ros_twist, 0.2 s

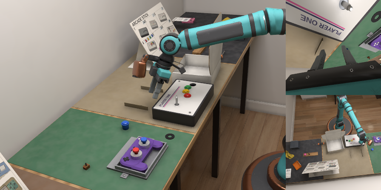R 567 408 958, 18 37 -91, -84 53 5, 48. Base. Camera -313 1335 1680, 62 -61 -49, -73 -68 -8

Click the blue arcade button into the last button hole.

twist: {linear: {x: 0.029, y: 0.125, z: -0.014}, angular: {x: 0.21, y: 0.03, z: 0.64}}
gripper: {position: 0.048}
cmd_vel: {linear: {x: 0.000, y: 0.000}, angular: {z: 0.00}}
